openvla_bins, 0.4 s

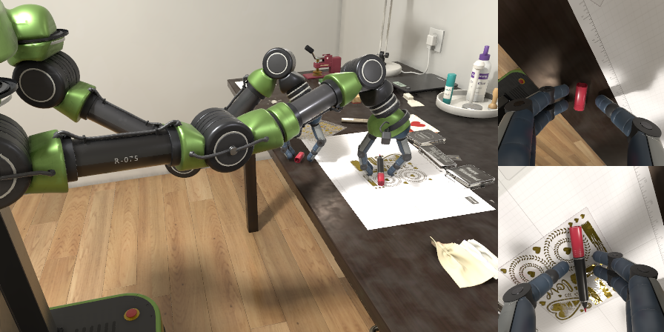R 312 6 951, 1 87 50, -96 -12 23, 32, tips 0 -25 145, 12 24 146, -12 24 147. L 132 -32 1036, -3 91 42, 92 19 -35, 35, tips 0 28 146, 12 -24 147, -12 -24 147. Camera 1252, -4 -88 -48

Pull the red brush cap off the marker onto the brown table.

127 109 116 128 128 128 123 128 115 128 128 141 128 128 142 129 127 109 118 130 127 125 130 128 141 128 128 114 128 128 114 128
